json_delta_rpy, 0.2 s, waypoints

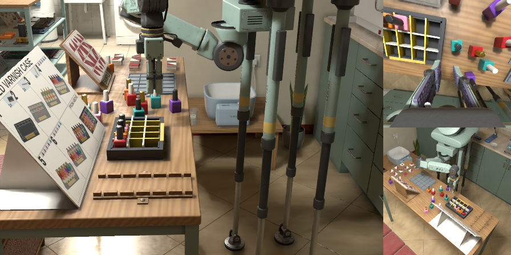R 546 288 123, 1 1 -100, -3 -100 -1, 26. Base. Camera 737 1594 562, -21 -89 -40, -97 23 1

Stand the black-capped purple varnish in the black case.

{"arm": {"position": {"x": -78.9, "y": -86.2, "z": -6.1}, "rotation": {"roll": -0.6, "pitch": 0.7, "yaw": 7.4}}, "base": {"forward": 0.1, "left": -0.4, "turn_left": 0.0}}
